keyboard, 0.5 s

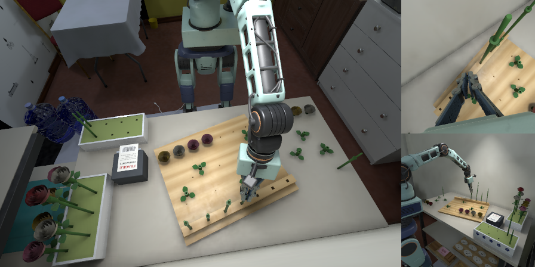R 113 585 143, -6 95 -31, -98 0 19, 4. Base. Camera 1524, -4 85 53, 100 5 0

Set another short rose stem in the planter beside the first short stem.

> a53 r60 w32 x4
